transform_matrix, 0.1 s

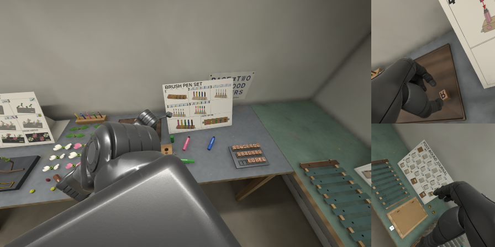R 442 -411 481, 0 0 -100, 100 0 0, 96, tips 15 -12 123, 21 106 124, 4 106 125, -13 107 122, -28 104 102. L 145 582 60, 0 0 -100, -18 -98 0, 15, tips 15 -26 124, 15 -68 125, 7 -44 74, -10 -40 66, -22 -39 59. Base. Head 57 48. Camera 32 66 671, 37 55 -75, 83 -55 0
right matrix: 0.001 1.000 0.003 0.442 1.000 -0.001 0.001 -0.411 0.001 0.003 -1.000 0.481; gripper: 0.096; thumb: 0.015 -0.012 0.123; index: 0.021 0.106 0.124; middle: 0.004 0.106 0.125; ring: -0.013 0.107 0.122; little: -0.028 0.104 0.102
left matrix: 0.984 -0.175 0.003 0.145 -0.175 -0.984 -0.002 0.582 0.003 0.001 -1.000 0.060; gripper: 0.015; thumb: 0.015 -0.026 0.124; index: 0.015 -0.068 0.125; middle: 0.007 -0.044 0.074; ring: -0.010 -0.040 0.066; little: -0.022 -0.039 0.059
base: 0.000 0.000 0.000
head: 0.987 0.845

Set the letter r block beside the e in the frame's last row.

right matrix: 0.002 1.000 0.002 0.442 1.000 -0.002 0.001 -0.411 0.001 0.002 -1.000 0.481
left matrix: 0.984 -0.176 0.001 0.145 -0.176 -0.984 -0.001 0.581 0.001 0.001 -1.000 0.058; middle: 0.007 -0.044 0.073; ring: -0.010 -0.041 0.065; little: -0.021 -0.039 0.059
